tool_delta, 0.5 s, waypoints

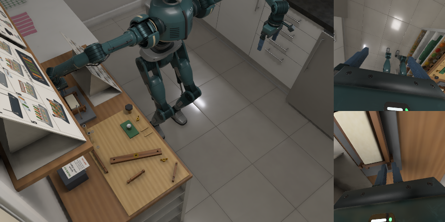R -609 1322 1070, -10 98 15, -82 0 -57, 16. L 524 1011 1170, 0 100 0, -76 0 -65, 110. Base. Camera 1403, 1 81 59, 100 -1 0

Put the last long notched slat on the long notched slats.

R531478439506500537508 L500500500 B500500500
